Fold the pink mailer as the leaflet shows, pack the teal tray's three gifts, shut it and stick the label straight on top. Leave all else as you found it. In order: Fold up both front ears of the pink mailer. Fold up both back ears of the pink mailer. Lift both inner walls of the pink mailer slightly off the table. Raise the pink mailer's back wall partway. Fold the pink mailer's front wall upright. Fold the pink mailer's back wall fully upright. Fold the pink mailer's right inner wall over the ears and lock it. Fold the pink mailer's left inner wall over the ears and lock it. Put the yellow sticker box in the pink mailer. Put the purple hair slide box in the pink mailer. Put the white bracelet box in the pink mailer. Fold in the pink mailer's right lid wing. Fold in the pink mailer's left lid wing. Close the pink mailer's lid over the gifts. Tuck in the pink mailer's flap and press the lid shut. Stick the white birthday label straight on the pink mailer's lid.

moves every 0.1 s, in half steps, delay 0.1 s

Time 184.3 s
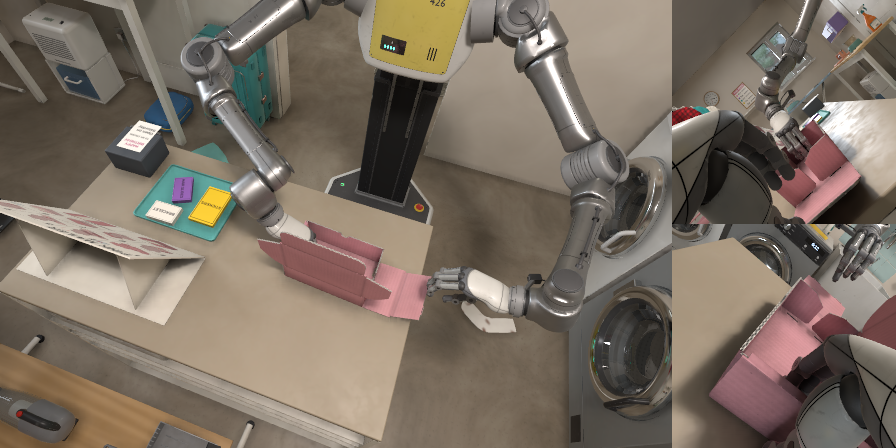C557 R488718370498600493593499463035t514525634i525576635m507577635r489577631e430643456 L572700338443581511574557463035t514475634i525423635m506424635r489423632e654652395

hold
L495522504
L488546507e473518494
R502516504i502515502 L483558508
L481554507499500502500
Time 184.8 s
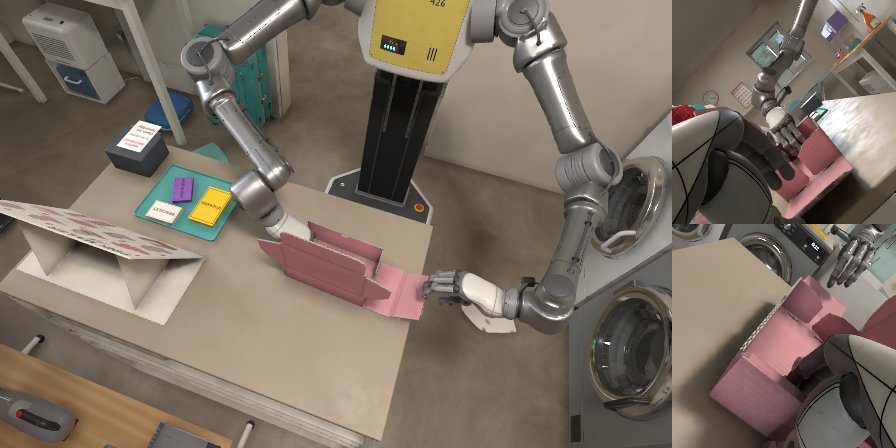C557 R488718370498600493593499463035t514525634i525576635m507577635r489577631e430643456 L570708339443581511573557463035t514475634i525423635m506424635r489423632e650655395

L467538515
L453516522500500500500t500501500i500499500m500499500r500499500
L453480522
Ri501516501 L463452517t500502500i500498500m500498500r500498500e510482492
L459436516t499504500i500497500m500496500r500497500
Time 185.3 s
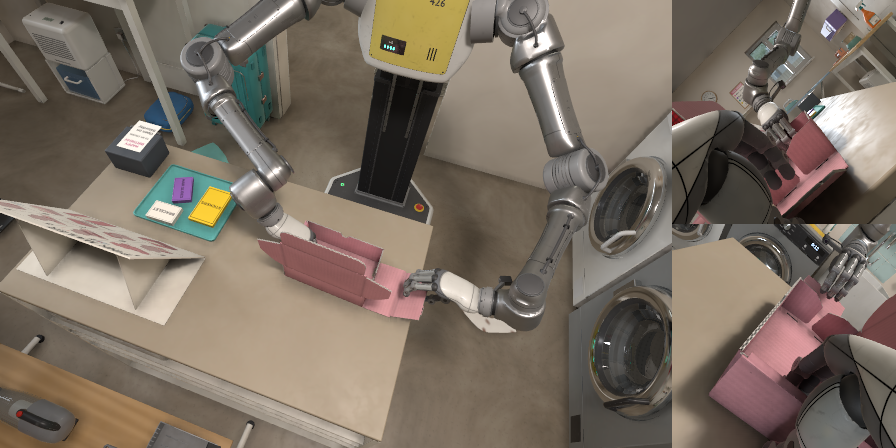C557 R488718370498600493593499463035t514525634i525576636m507577635r489577631e430643456 L560708343443581511573557462038t514476634i525422635m506423635r489421632e649657396

L444434524t500502500i500498500m500498500r500499500
L433440531t499504500i500496500m500496500r500496500
L425450533t500501500i500498500m500498500r500498500
Ri502516502 L421464535500500500500t499504500i500495500m500495500r500495500e478490486
L421474535499500497500t500501500i500498500m500498500r500498500e471488482
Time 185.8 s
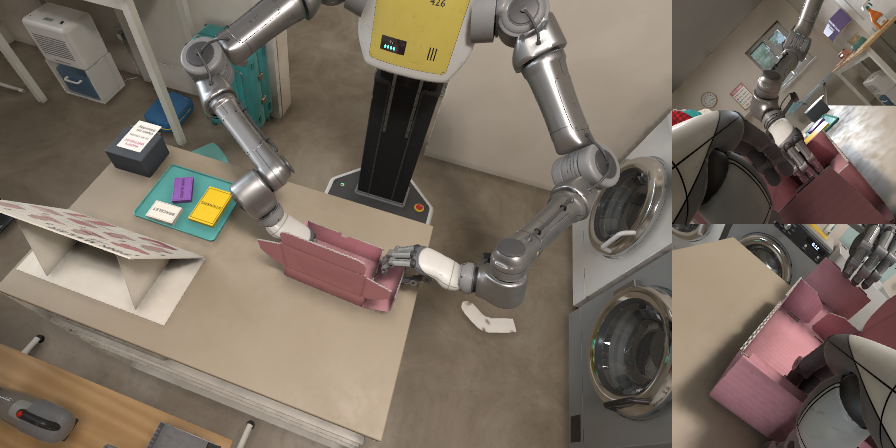C557 R488718370498600493593499463035t514525634i525576635m507577635r489577631e430643456 L543695351443582511574556462050t513483634i525417635m506417635r489417632e649653393

L422484533499500494500t499504500i500496500m500495500r500495500e467488481
Ri502516502 L428494530497500493500t500501500i500498500m500498500r500498500e463492484
L442498524496498495500t500502500i500497500m500497500r500497500e468494487
L459498516498498496500t500498500i500502500m500502500r500502500
L471502512498500496500t500495500i500502500m500502500
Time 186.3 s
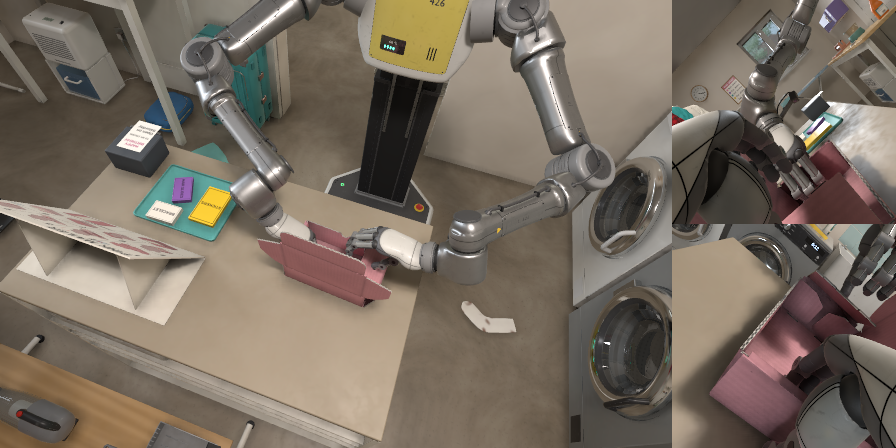C557 R488718370498600493593499463035t514525634i525577636m507577635r489577631e430643456 L526692357448585509577551462056t513486634i525414635m506414636r489413632e642650389

L481502507t501488499i500506500m500504499r500506500
L510490495t502477496i499512498m500506498r500504500
L540478483502498504500t502475494i499514497m500508498r500506500
L561478475501500506500t502471491i499518496m500511498
Ri501516501 L567488474501500506500t501482494m500510499e530500509
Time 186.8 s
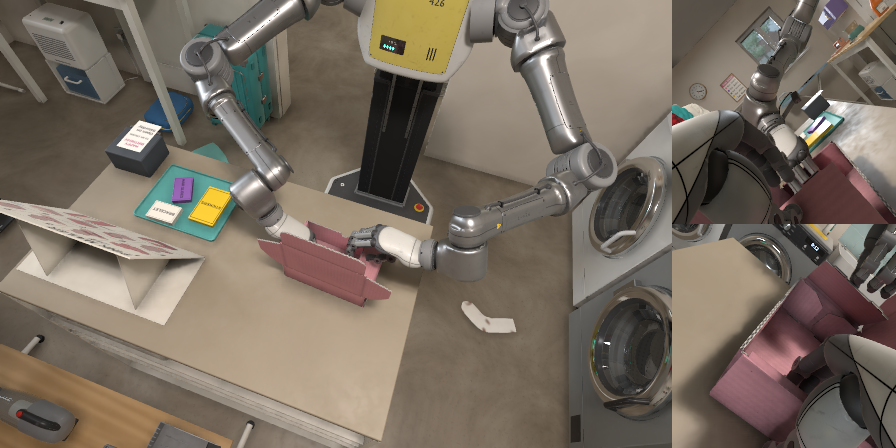C557 R488718370498600493593499463035t514525634i525577636m507577635r489577631e430643457 L531689355447585508577551462014t518457629i524431632m506424633r489421632e644649390

L568494472502500504500t496521506i501492503m500499502e528498508
L568496472504502505500t494531509r500501500e523496508
L576500470t495528507i501489503m500495502
L583508470501502503500t499508501
Ri501515502 L587512468501500503500t500498499
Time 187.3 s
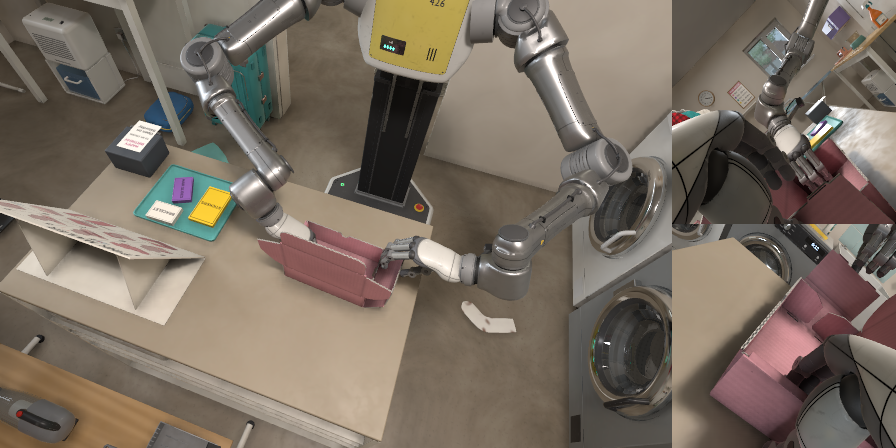C557 R488718370498600493593499463035t514525634i525577635m507577635r489577631e430643457 L550689347444582510574555462040t513480635i525424635m506423635r489422632e653648393

L587512468502500504500t501496499
L587512468e511496502
L582510469502500501500t500498500
L550506482
L518504495
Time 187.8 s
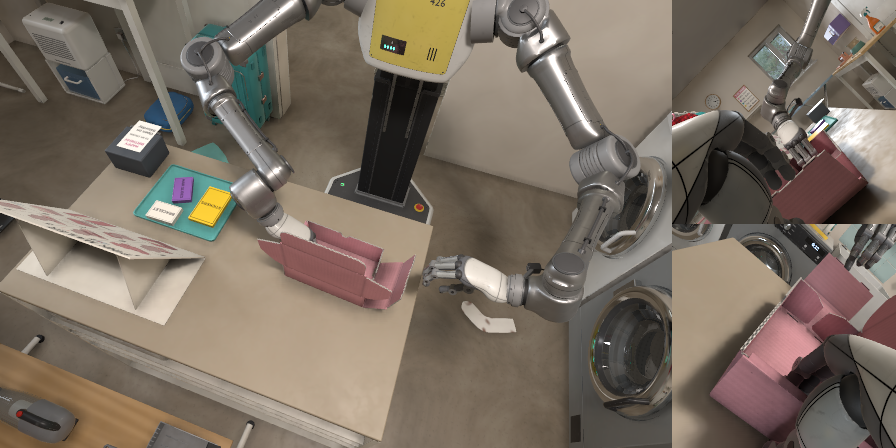C557 R488718370498600493593499463035t514525634i525576636m507577635r489577631e430643457 L570691340442581511573557462036t514475634i525424635m506423635r489422632e657648395

Ri502516501
hold
hold
hold
Ri502516502 L476520511
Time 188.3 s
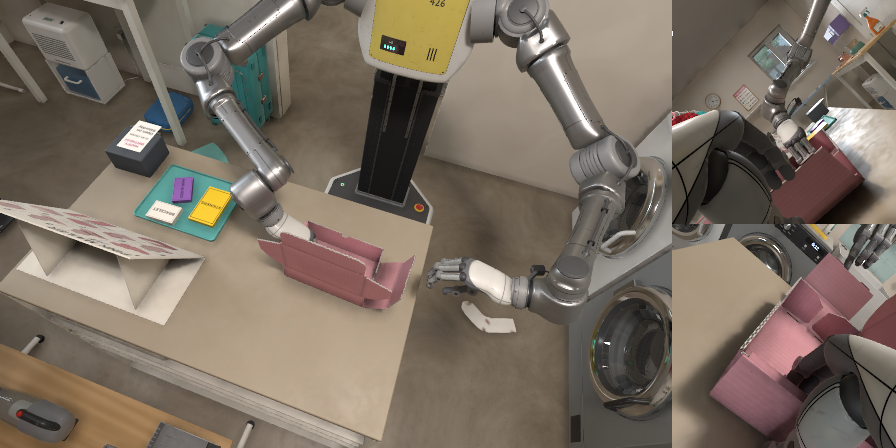C557 R488718370498600493593499463035t514525634i525576635m507577635r489577631e430643456 L570692340442581511573557462035t514475634i525424635m506423635r489422632e658648395

L453546522
L449574524
L460580517e456540498
L465552513
L464508515
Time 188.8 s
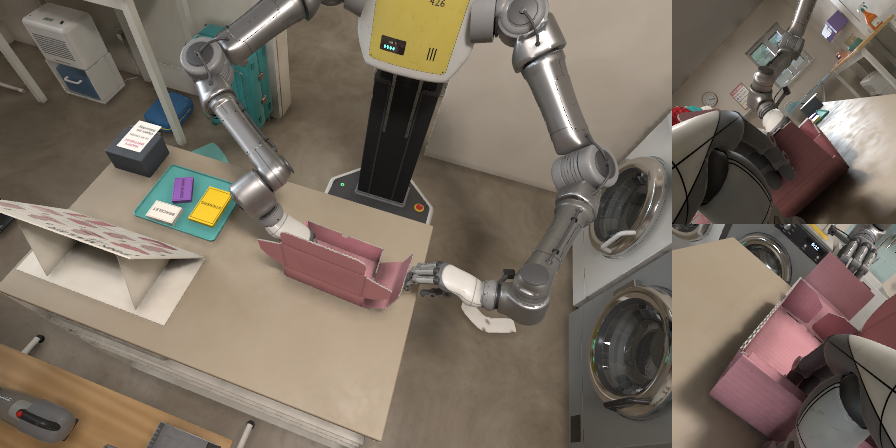C557 R488718370498600493593499463035t514525634i525576635m507577635r489577631e430643456 L559707344442581511573557462035t514475634i525424635m506423635r489423632e650657396

L459480519
L454470520499500502500
L448474522502502508500
L447486520506502513500e467516496
L448502519508502517500m501500500e457524496
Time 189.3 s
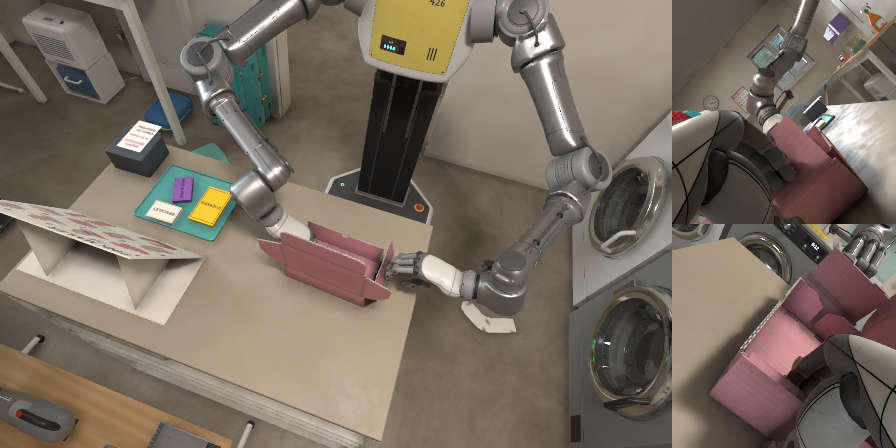C557 R488718370498600493593499463035t514525634i525577635m507577635r489577631e430643456 L547702349439578513570561463035t514475634i525424635m506423635r489423632e647658395

L450512515506502516500
Ri501516501 L458512514504502512500
L468504513
L475500513499500497500m499500500
Ri501516502 L479500510496498491500i500498501
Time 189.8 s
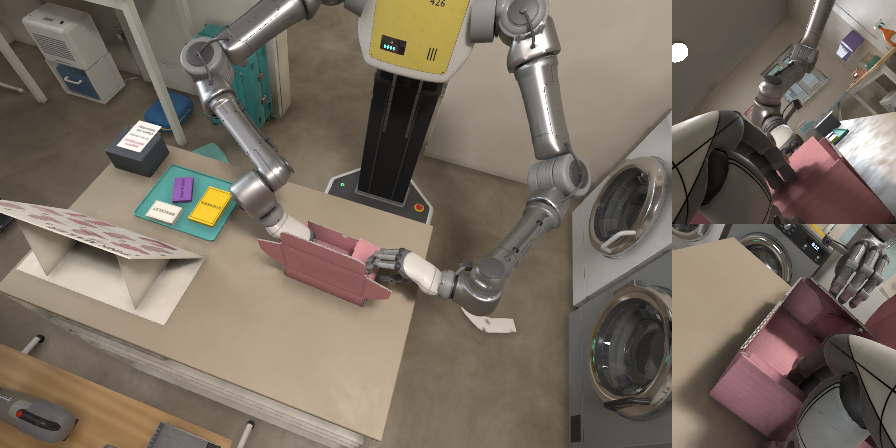C557 R488718370498600493593499463035t514525634i525576635m507577635r489577631e430643456 L537703353433573517564568464035t514475634i525424635m507423635r489423632e640663396

L484504506491496480500
L487508506488496474500
L490508505489496472500
L494510506491496473500e504460479
L493510507491496473500e498458477
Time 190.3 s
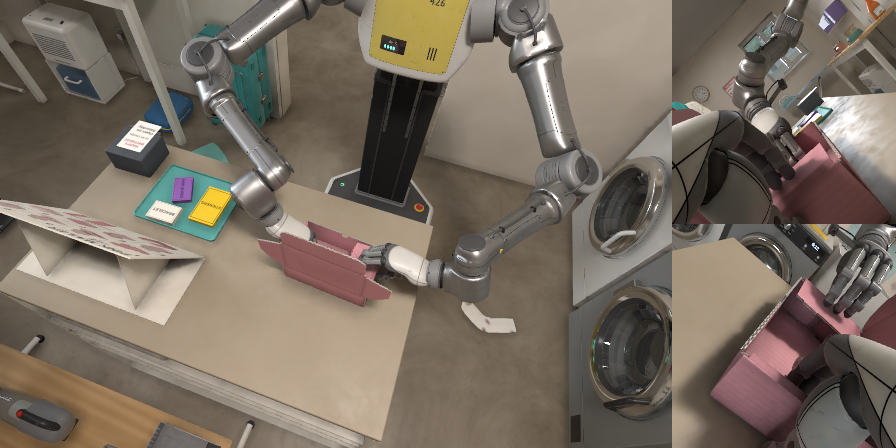C557 R488718370498600493593499463035t514525634i524577635m507577635r489577631e430643456 L534705354450586508578549462036t514475634i525422636m506423635r489423632e642655392

L491512506491496473500i501501500e492460479
Ri502515501 L490518505492496469500e480460475
L489524502491496466500t500496499i500503499m500501499r500502500e470458473
L490526501493498467500t501491499i499506499m500502500r500506500
Ri502515502 L495524497495498471500i499505499r500506500
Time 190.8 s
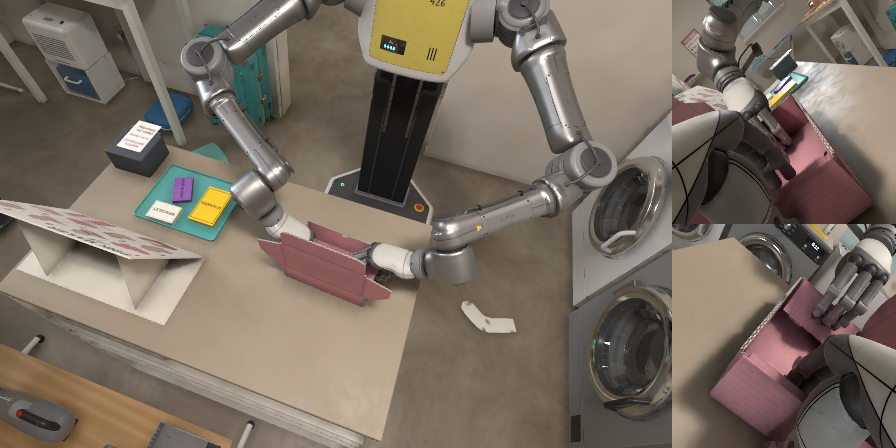C557 R488718370498600493593499463035t514525634i525577635m507577635r489577631e430643456 L533711354476597501589523462035t514475634i525425635m506424635r489425632e638644386

L503520492497498479500t501491499m500502500
L508514488496498488500t501491498
L509510489497500493500t500491498i500505499m500503499r500502500
L510506492499500494500t500493498i500507499r500503499
L509504494498500496500t499494499i499508499m500503500r500504499
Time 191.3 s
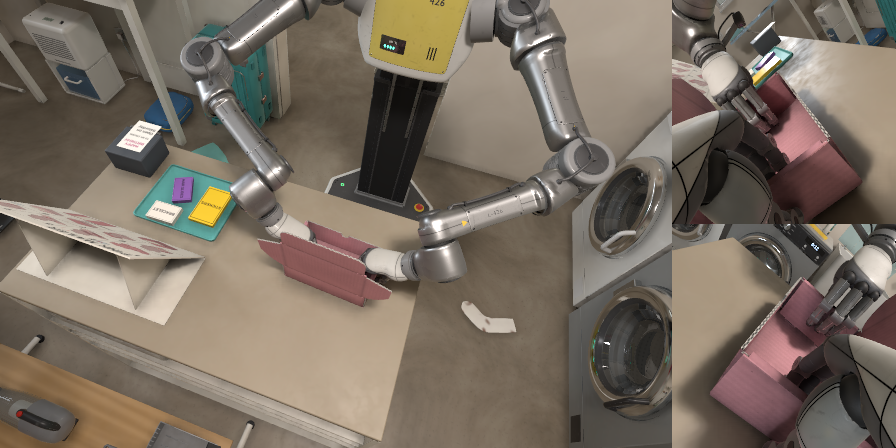C557 R488718370498600493593499463035t514525634i525577636m507577635r489577631e430643456 L534714352487599498592512462023t516466633i525428635m506427635r489429632e634641384

L509502494498500496500t499495499i499507499m500503500r500504499
L507502500t499493499i499508498m500503499
L507502504t499492498i499510498m500504499r500504499
Ri502512501 L506502506501500503500t499490497i499510497
Ri501511501 L505502503504500509500t499488496i499510497m500504499r500504499
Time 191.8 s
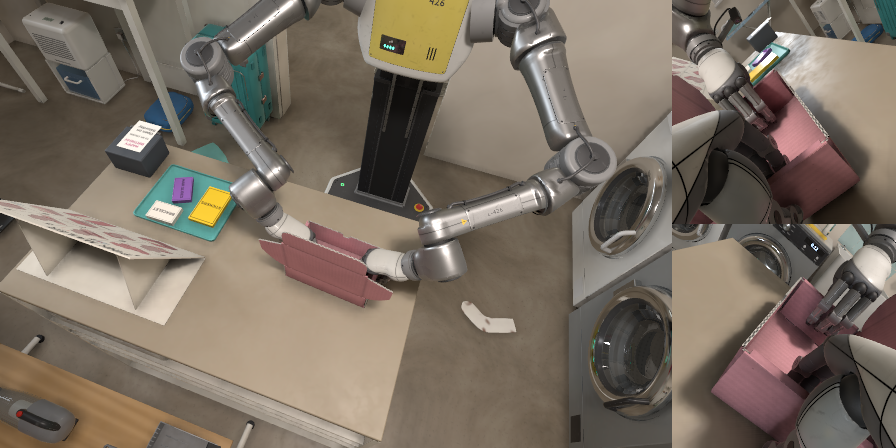C557 R488718370499600493593499463036t514525634i525579636m507577635r489577631e430643457 L535714352488599497592510462018t516465633i525431635m506430634r489432631e635641384

L507502500509502520500t499487496i499511497m500504499
Ri501510501 L510500499512502529500t499485496m500504499
L510498499515502536500t499485496i499512497r500504499
Ri501509501 L508496498515502536500t498484495i499513496m500505498e505548522
L506498499511502528500t498483494i498514495m500507497r500505498
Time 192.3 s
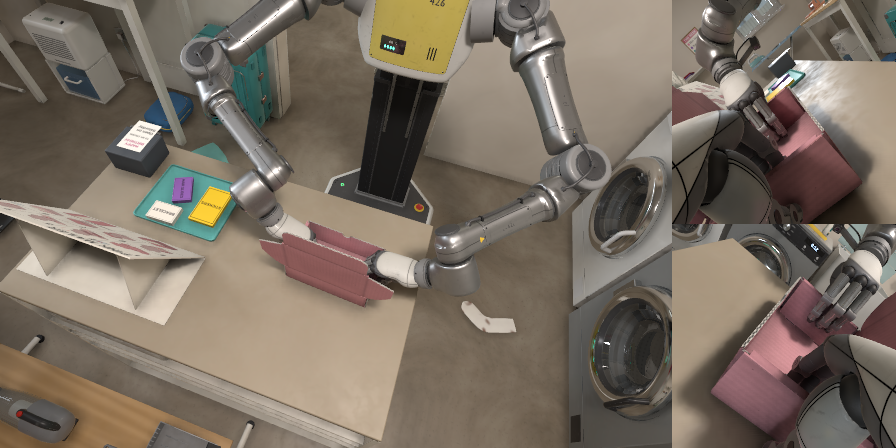C557 R488718370499600493593499463036t514525634i525579636m507577635r489577631e430643457 L536713352467594506587532462017t516464633i525431635m506431635r489431631e638649388

Ri501509501 L504498500507500519500t499481494i498515495r500506498
Ri501508501 L502496501504500509500t498480493
L500496500502500501500t498479493i498516495m500507498
L496498502496500488500t498478492i498516494m500507497
Ri501507501 L495500504490498475500t498477491m500508497r500506498
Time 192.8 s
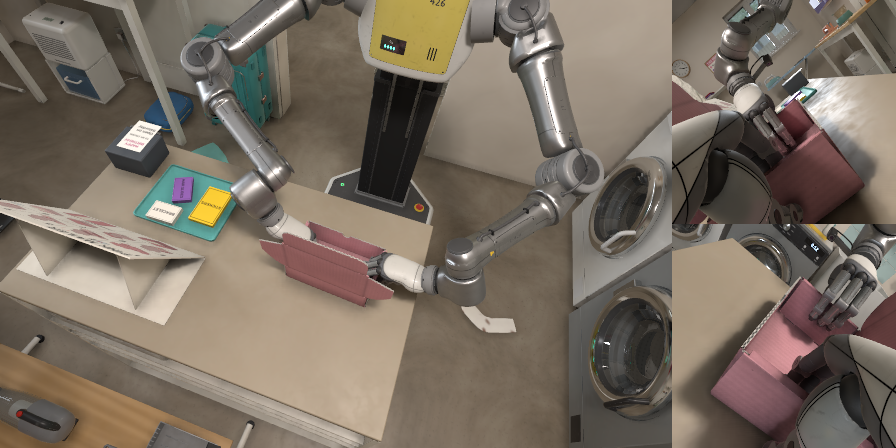C557 R489718370499600493593499463036t514525634i525578636m507577635r489577631e430643456 L536713352461592509584540463016t516464633i524432635m506432635r489432631e639652390

L493502503485496467500t498476491i498517494r500506498
Ri500507501 L493504503485496467500t498474490
L498504503492498479500t499473489
Ri501506501 L500506500t499470487i498517494m500507498
Ri501505501 Lt499468486i498517493
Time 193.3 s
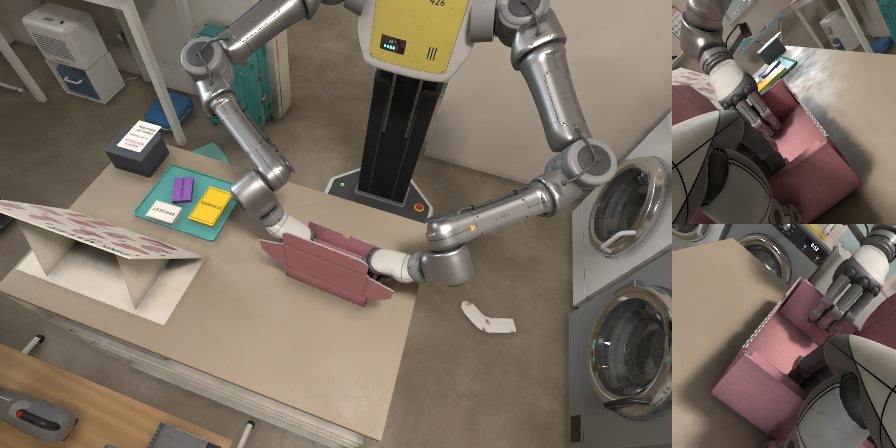C557 R489718370499600493593499463036t514525634i525578635m507577635r489577631e430643456 L535713353481598501591518462015t516465634i524434635m507434633r489435630e637643385

Lt499467485i498518493m500507498
L503506499500500500500t499466485
Ri501505501 L506506499504500512500t500465484i498519493m499508497e504516505
L508504498509502523500t499465484
Ri501504501 L509504496512502529500t499465484
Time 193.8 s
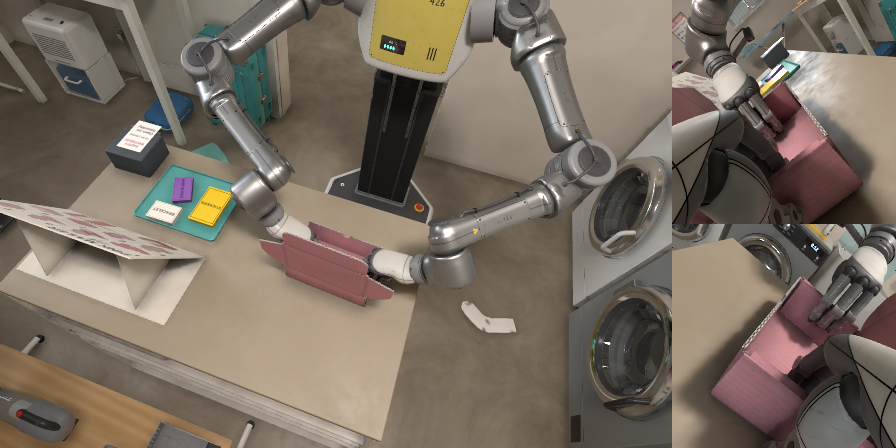C557 R489718370499600493593499463036t514525634i525578635m507577635r489577631e430643456 L536713353473596504589526462015t516464634i524434635m506434634r489434631e638646387

L508504498512502529500t499466485r500505499
L506502499509500520500t498467485r500506498
L503502499504500509500t498468486m500511496
Ri500504501 Lt498469486r500508497
L499500502t497469486
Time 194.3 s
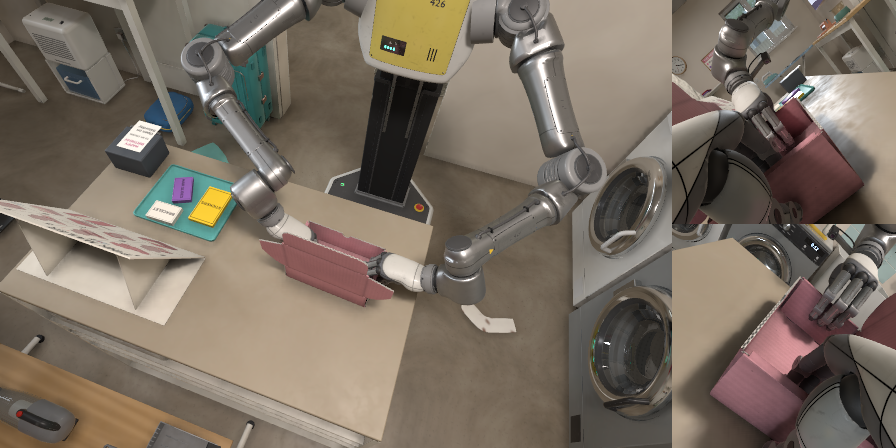C557 R489718370499600493593499463036t514525634i525578635m507577635r489577631e430643456 L536713352460591509583541463013t517463633i524434635m507434635r489433631e639653390

Ri500503501 Lt497469486i498520492
Ri501503502 L499500502499500497500t497469486
L496502502495498485500t497469486
L493504503491498473500t496469486
L492504505487498465500t496469486r501506498e481446474
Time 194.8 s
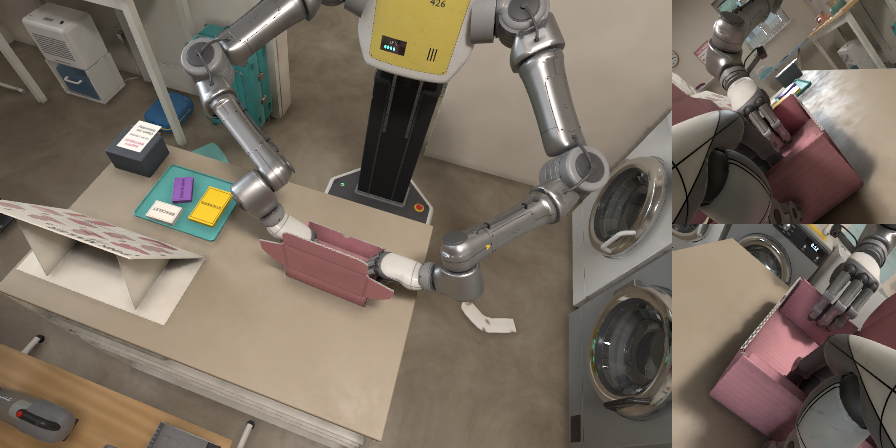C557 R489718370499600493593499463035t514525634i525577636m507577635r489577631e430643456 L536713352469595506587531462012t516463633i526435635m507435634r489435630e638648388

L492506505485498467500t496468486i497518493e477448476
L496508502491498480500t496468485i497517493m499507497r500503499e484466485
Ri500503500 L500508500496498491500t496466485e489494495
Lt496466484i497515494r500502500e493506500
Lt496466484
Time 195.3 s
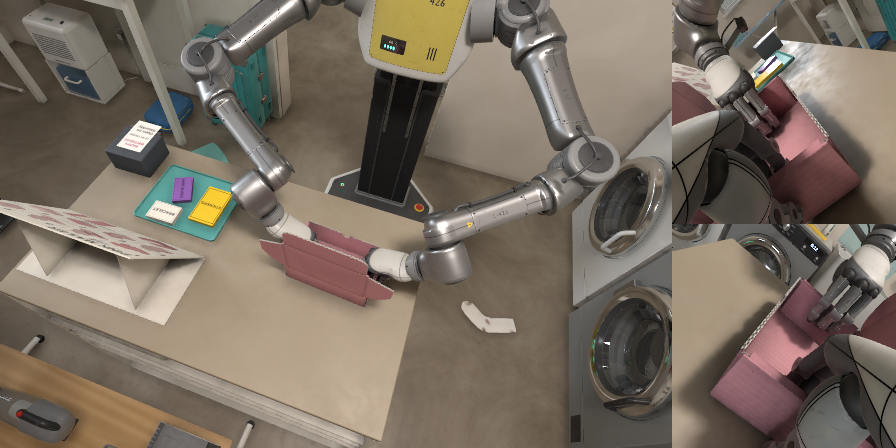C557 R489718370499600493593499463036t514525634i525577636m507577635r489577631e430643456 L536713353484599499591514462012t516464634i525437634m506436633r489437630e636641384

L503508499502500501500t496466484
L504506498505500510500t496466484r500503499
L506506499509502520500t496466484
Ri501502500 L507504497510502525500t495466484
L507504497510502525500t495467485i498516494
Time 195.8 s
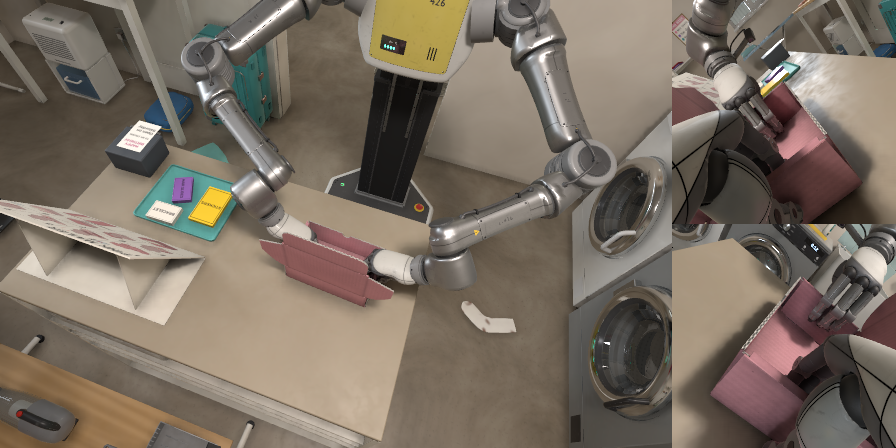C557 R489718370499600493593499463035t514525634i525577635m507577635r489577631e430643456 L536713352472596504588527462012t516463633i524436635m506435633r489435631e638646387

Ri501502501 L506502499512500526500t495467485
L506500499510500525500t494468486i498518493r500505498
L503500499505500518500t494469486r500506498
Lt493470486m500508496
Lt493471486i498516493
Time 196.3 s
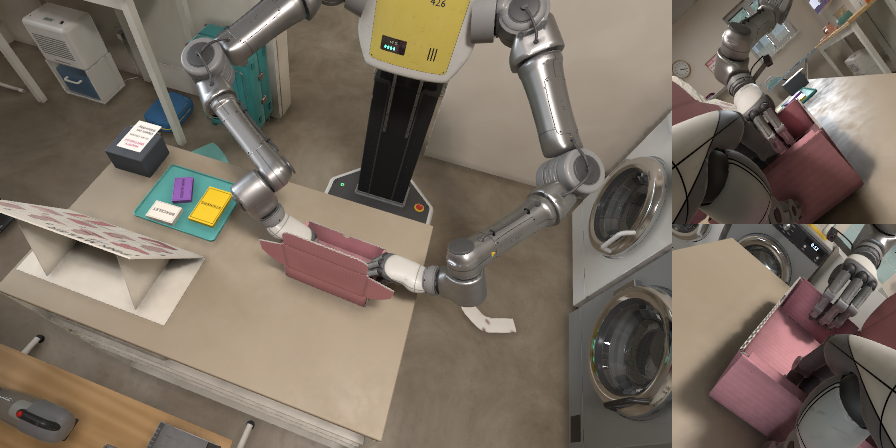C557 R489718370499600493593499463035t514525634i525576635m507577635r489577631e430643456 L537713352457590510582543463009t517461633i525437635m506436634r489435631e639654391

L496498502502500501500t493471486r500506498
Lt493470486i498516494m500508497r500506498
L496496502500500500500t493470486e493496496
L495498504496498491500t492471487e496480488
L492498505491498480500t492470486i497514494r500505498
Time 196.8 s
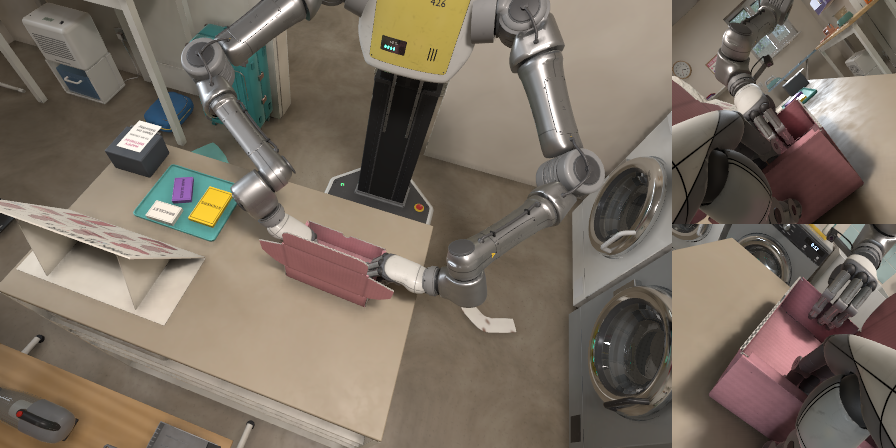C557 R489718370499600493593499463035t514525634i525576635m507577635r489577631e430643456 L537713352460591510584541463005t517460632i526439634m506438633r489437630e639652390

L492500505490498475500t492470486
L491502506490498475500t492470486
Ri500503501 L492502505488498474500t492470486
L492504505490498475500t492470486i497513495m500505498
L493504503494498484500t492469485m500506498r500503499
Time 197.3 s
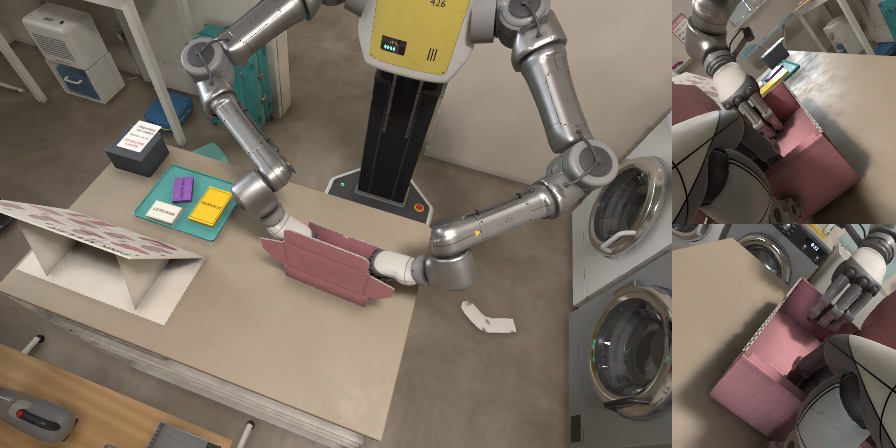C557 R489718370499600493593499463035t514525634i525576635m507577635r489577631e430643456 L536714352481598500591517462004t517460632i525440634m506439632r489439630e637642385

Lt492469486
Lt492469485
Lt492469485i498513494
R497514505i500502502 Lt492469485
R500504504 Lt492469485
R502490504 Lt492468485i498513495
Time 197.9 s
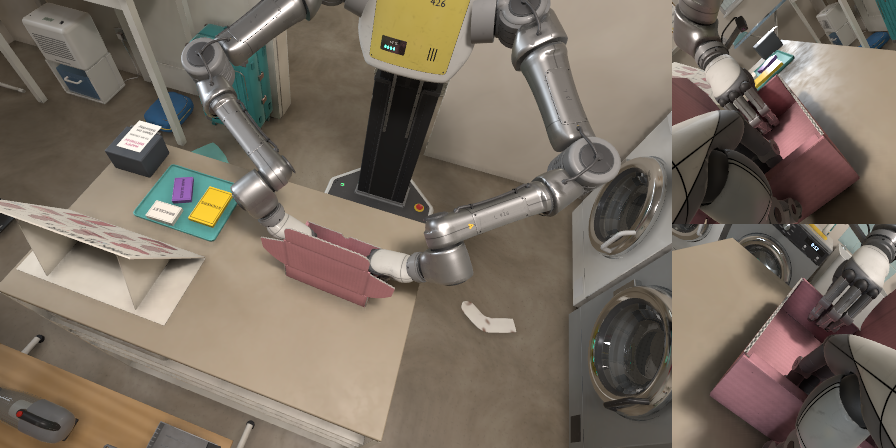C557 R489718370499600493593499463035t514525634i525576635m507577635r489577631e430643456 L536714352484599499591515462004t517460633i524441634m507440632r489439630e636641384

R505458503 Lt492468485
R504422505t500499500i501502499m500501500r500501500e485454498 Lt492469485
R510404521500502500500t499495500i500503498m500504500r500504500 Lt492469485
R521408535500506500500t500499500i500499498m500501500r500501500 Lt492469485
R536434533498516499500t499497500i500502499m500503500r500503500 Lt492469485i498514494
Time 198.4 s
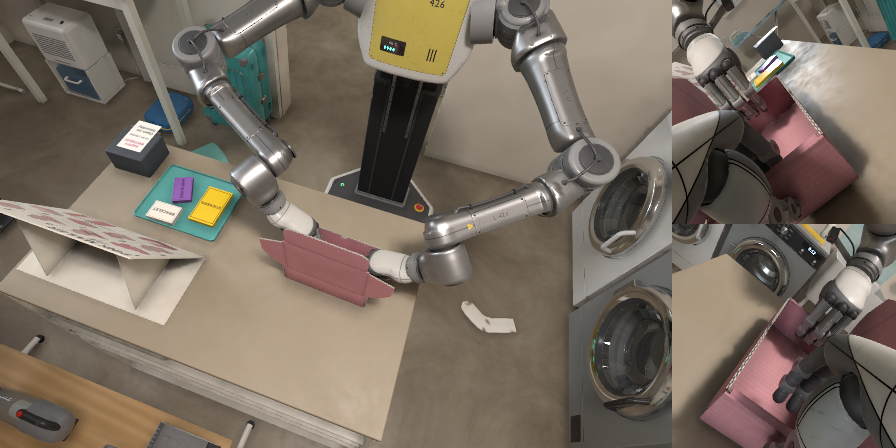C557 R491703373497600493592500462040t514523634i525580636m507579635r489580631e425633459 L536714352484599499591515462004t517460632i525440634m507439633r489439630e636641384

R550462522496528495500t499495500i500505500m500505500r500505500 Lt492469485
R556486512495536492500t499491500i500509500m500509500r500509500 Lt492469485
R557496508495538492500t498489500i500510500m500510500r500511500 Lt492469485i497513494
R558500506497538493500t498489500i500511500m500511500r500511500 Lt492469485
R558500506496538495500t498489500i500511500m500511500r500511500 Lt492469485
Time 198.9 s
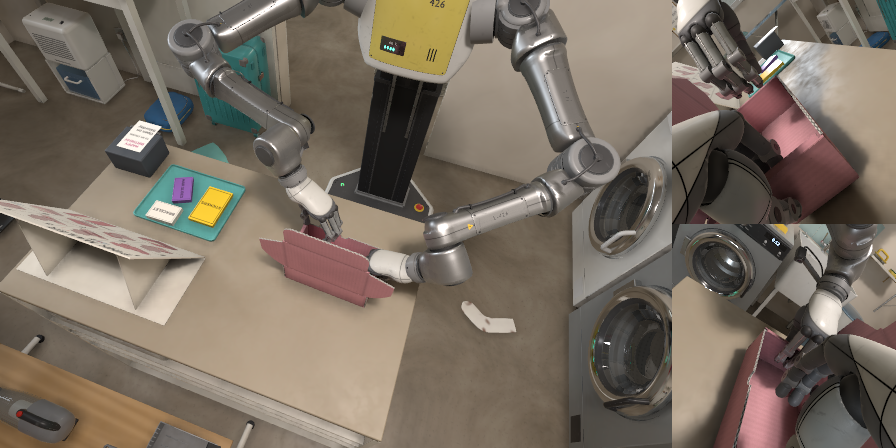C557 R504695377499600491578495438060t512513634i525589635m507589635r489590631e426639461 L536714352484599499591515462004t517460632i525440634m507439633r489439630e636641384

R556500505494538494500t498489499i500511500m500511500r500511500 Lt492469485
R556500505494536494500t498489499i500511500m500511500r500511500 Lt492469485
R556500505494536494500t498489500i500509501m500511501r500511500 Lt492469485
R554500504493538496500t498490500i500509500m500511500r500510500 Lt492469485
R555500507493538496500t499493499i500507499r500507500 Lt492469485
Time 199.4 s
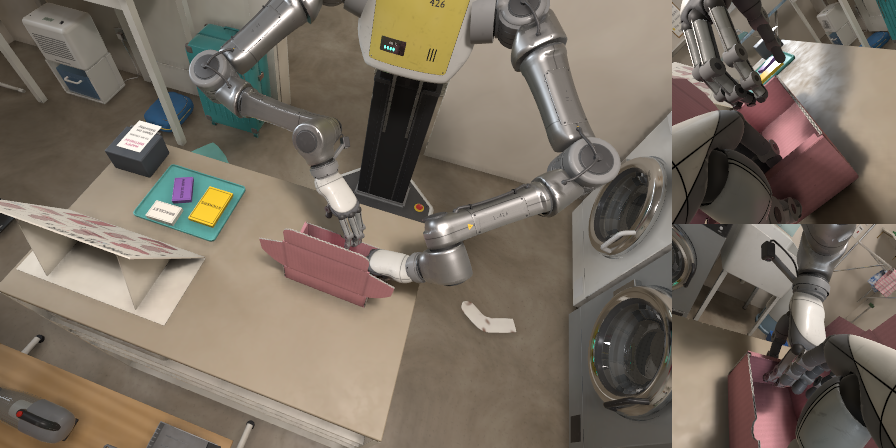C557 R518695377501599487553489416096t509494634i525607636m507607636r489608632e436658459 L536714352484599499591515462004t517460632i524440634m507439633r489439630e636641384

R556500505494536494500i500504499 Lt492469485
R556500505494536494500 Lt492469485
R556500505496538495500 Lt492469485
R555500507496538495500e577542476 Lt492469485
R555504507495536497500 Lt492469485
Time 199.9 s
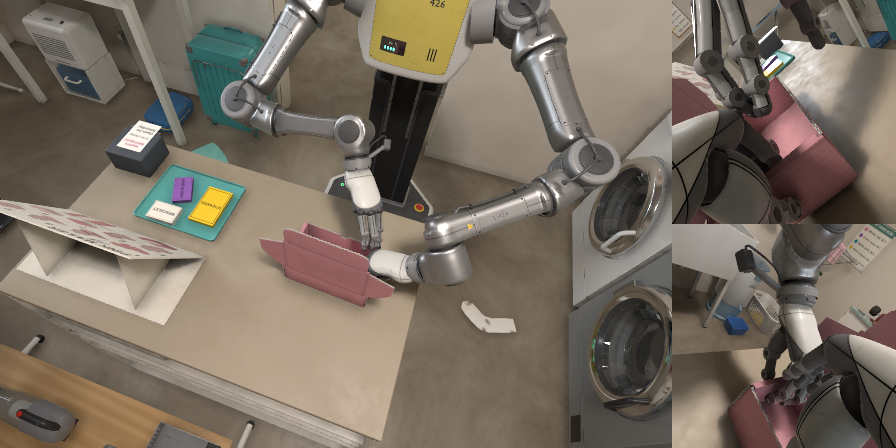C557 R532695378501598483523483404103t509490633i525613635m507612635r489613632e451671455 L536714352484599499591515462004t517460632i524440634m507439633r489439630e636641384

R549522505495532497500 Lt492469485i498514495
R540536504497526498500 Lt492468485
R524528503498516499500 Lt492468485
Lt492468485i498515494m500507498
L500504504t492469485
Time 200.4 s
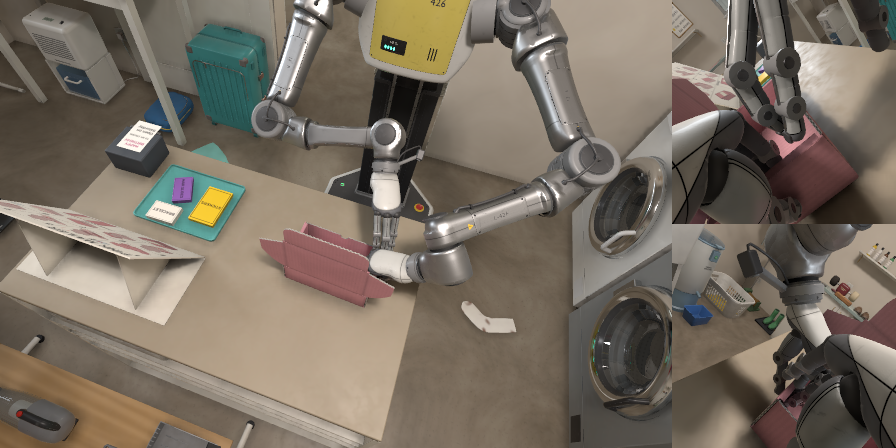C557 R543700379499598480497480402103t509490633i525613635m507612635r489613632e469681453 L536714352483599499591515462004t517459633i524440635m507439633r489439630e636641384

Lt492469485
Lt492468485
Lt492468485i497514494
R498498503 Lt492468485
R497498505 Lt492468485
Lt492468485i498515494m499507497
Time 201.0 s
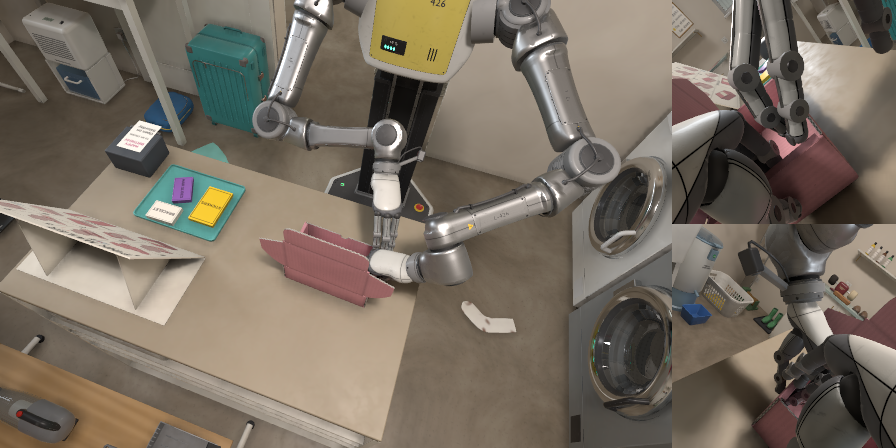C557 R543700379499598480497480402103t509490633i525613635m507612635r489613632e468681453 L536714352483599499591515462004t517459633i524440635m507439633r489438630e636641384

Lt492468485
Lt492468485
Lt492468485
R496502502 Lt492468484
R492510502498496499500 L500506504t492468484
R490514501 L500506504499500497500t492468484
R493512500 Lt492468484
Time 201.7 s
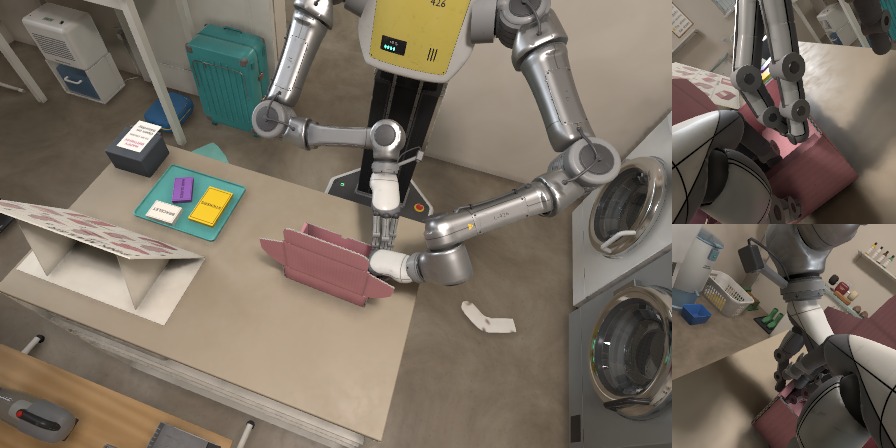C557 R542702379500598479499479402103t509490633i525613635m507612635r489613632e466681455 L536714352484599499591515462004t517459633i525440635m507439633r489438630e636640384

R497514501 L500508504t492468484
R499518502 L500510504499500497500t492468484
R499520502 L500512504499500494500t492468484
R499520502e496502502 L500512504498500492500t492469485
R497524501 L500514504498498492500t492469484
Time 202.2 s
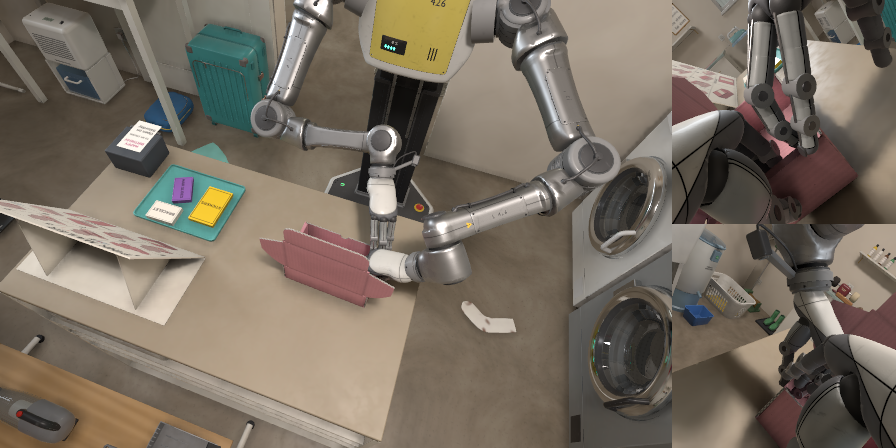C557 R541705379500598478499478403103t509490633i525613635m507614634r489613632e466683457 L536714352486599498592512462004t517459633i525439635m507439633r489439630e635640384

R496524500m500498502 L500514504498500492500t492469484
R496522500 L500514504499500494500t492469484
Rm499493503 Lt492469485
Rm499491503 Lt492469485
Rm499489504 Lt492469485
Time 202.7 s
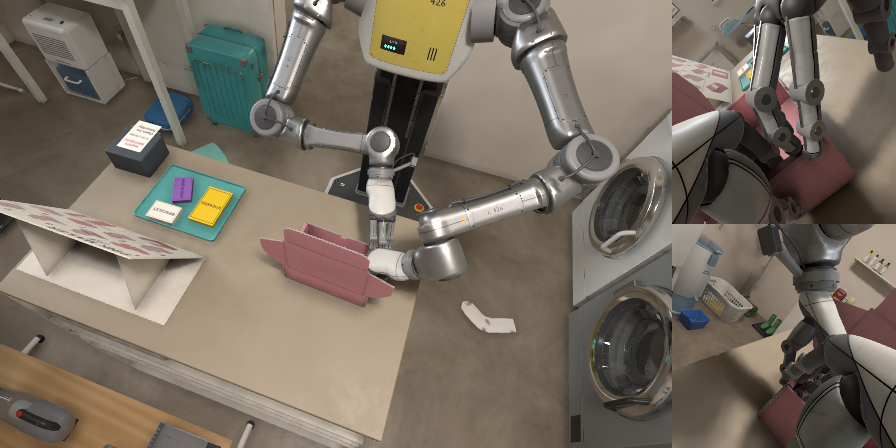C557 R541707379500597475499475403103t509489633i525613635m507620633r489613632e465683458 L536714352490599496592508462004t517459633i525440635m507439633r489439630e634639383

Rm499487504 Lt492469485m499508497
Rm499486504 Lt492469485
R497514501m499484504 Lt492469485
R497510501m499483504 Lt498473488i498513494m500507496
R497502501m499482504 L500512504499500497500t496487496i499506498m500503499r500501500
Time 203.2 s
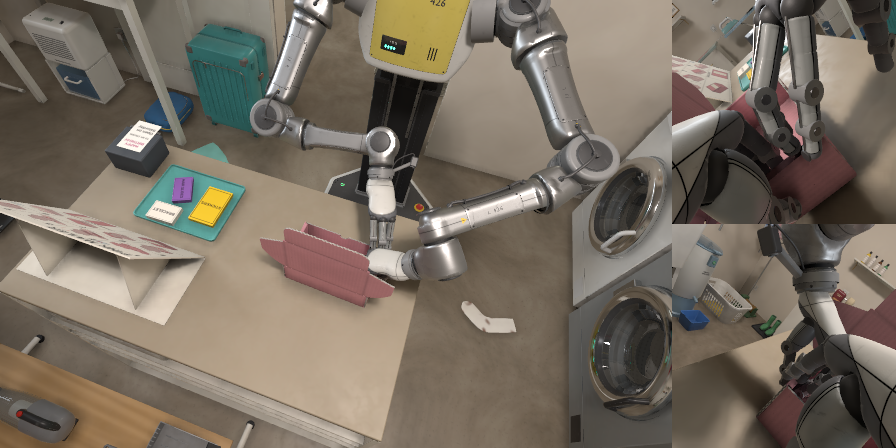C557 R541706379500597475499475403103t509489633i525613635m507619634r489613632e465683458 L536714352490599496592508462004t517459633i525440635m506439633r489439630e634639383

R499494502m499481503 L500508504499500494500t500501500i500499500m500500501r500499500e492494497
R499490502m498480503 Lm500499500e492492497
R500488504m499483502 L501506503i500499500m500499500r500499500
R500492504 Lt500500499i500499500r500499500
Rm500499499 Lt500501500i500498500m500498500r500497500
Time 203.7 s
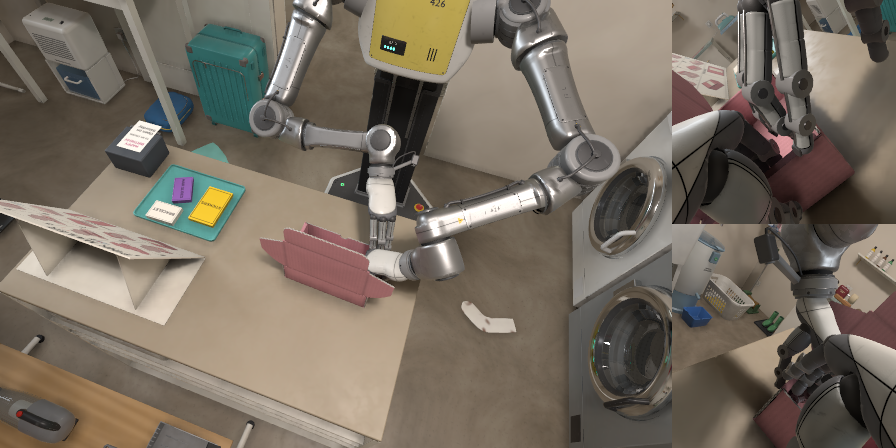C557 R541704379500598478499478402100t509490633i525613635m505599638r489613632e466682456 L536715352492600496592505462008t517462633i525437635m506438634r489438630e633637383

R501496503m501511498 Lt499506500i500493500m500493500r500493500
Rm501513498 Lt498511501i500490500m500488501r500489501
Li500490500r500490501
Lt499506501
L500498504
